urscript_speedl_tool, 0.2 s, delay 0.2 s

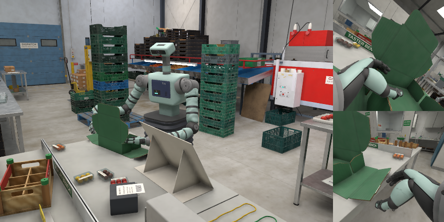R -516 619 1867, 50 75 -43, -64 0 -77, 54, tips 13 6 104, 18 73 106, 3 73 105. L -240 579 1588, -83 11 55, 56 11 82, 56, tips 16 -6 105, 18 -74 105, 5 -75 105. Base. Camera 655, 0 24 97, 100 -1 0

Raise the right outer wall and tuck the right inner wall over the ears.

speedl(in_tool([0.006, 0.004, 0.002, 0.00, 0.00, 0.00]), a=5) # right
rq_move(83) # right
set_thumb([0.000, 0.000, 0.000]) # right
set_index([0.000, 0.000, 0.000]) # right
set_middle([0.000, 0.000, 0.000]) # right
speedl(in_tool([0.000, 0.000, 0.000, 0.00, 0.00, 0.00]), a=5) # left
rq_move(75) # left
set_thumb([0.000, 0.000, 0.000]) # left
set_index([0.000, 0.000, 0.000]) # left
set_middle([0.000, 0.000, 0.000]) # left
set_base([0.000, 0.000, 0.00])
